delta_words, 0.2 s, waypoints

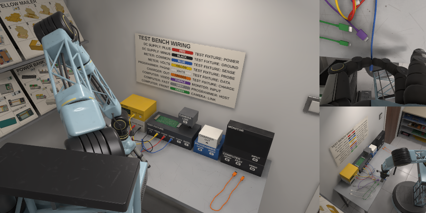R -160 930 951, 6 100 -1, 90 -6 -43, 0, tips 0 -15 158, 30 114 166, 0 7 160, -30 126 156. Base. Camera 975, 1 52 86, 100 -2 0

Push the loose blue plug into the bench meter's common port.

R right 2 up 3 away 1 ccw 2t500503499i500504496m500494497r500499500 B500500500
